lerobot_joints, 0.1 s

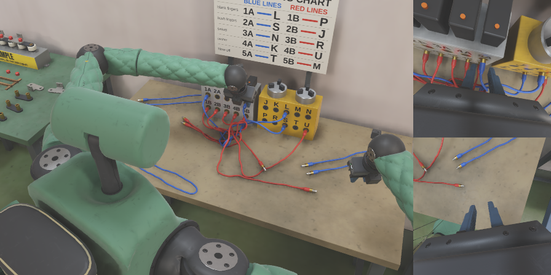R joints 74 72 -66 125 85 -75 12, 679 -328 178, 32 28 -91, 64 -76 0, 27. L joints 95 46 -98 109 60 -79 83, 845 201 135, 50 13 -86, 25 -97 1, 27. Torso joints 633. Base. Camera -256 -527 1076, 58 49 -65, 62 -78 -3
{"right_j1.pos": 73.6, "right_j2.pos": 72.0, "right_j3.pos": -66.3, "right_j4.pos": 124.6, "right_j5.pos": 85.1, "right_j6.pos": -74.5, "right_j7.pos": 11.7, "right_grip.pos": 25, "left_j1.pos": 95.0, "left_j2.pos": 45.7, "left_j3.pos": -97.8, "left_j4.pos": 109.2, "left_j5.pos": 60.5, "left_j6.pos": -78.8, "left_j7.pos": 82.5, "left_grip.pos": 25, "t1.pos": 633.2, "forward.pos": 0.0, "left.pos": 0.0, "turn_left.pos": 0.0}

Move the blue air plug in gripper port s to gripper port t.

{"right_j1.pos": 73.6, "right_j2.pos": 72.1, "right_j3.pos": -66.3, "right_j4.pos": 124.6, "right_j5.pos": 85.1, "right_j6.pos": -74.5, "right_j7.pos": 11.7, "right_grip.pos": 25, "left_j1.pos": 95.7, "left_j2.pos": 44.5, "left_j3.pos": -97.0, "left_j4.pos": 111.2, "left_j5.pos": 59.8, "left_j6.pos": -81.2, "left_j7.pos": 84.9, "left_grip.pos": 25, "t1.pos": 633.1, "forward.pos": 0.1, "left.pos": 0.0, "turn_left.pos": 0.0}
